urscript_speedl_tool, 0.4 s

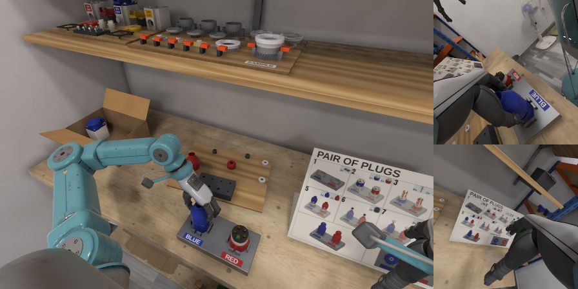R 266 326 121, 1 99 14, 80 -10 60, 96, tips 15 -12 123, 21 106 124, 4 106 125. L -50 559 347, 0 100 0, -87 0 49, 51, tips 15 -13 124, 21 -78 125, 4 -78 125. Base. Camera 668, 0 65 76, 100 0 0

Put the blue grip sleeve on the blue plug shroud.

speedl(in_tool([0.000, 0.000, 0.000, 0.00, 0.00, 0.00]), a=5) # right
rq_move(0) # right
set_thumb([0.000, 0.000, 0.000]) # right
set_index([0.000, 0.000, 0.000]) # right
set_middle([0.000, 0.000, 0.000]) # right
speedl(in_tool([0.003, 0.005, 0.003, 0.00, 0.00, 1.73]), a=5) # left
rq_move(159) # left
set_thumb([-0.003, 0.015, 0.003]) # left
set_index([0.001, -0.010, 0.003]) # left
set_middle([0.003, -0.005, 0.000]) # left
set_base([0.000, 0.000, 0.000])
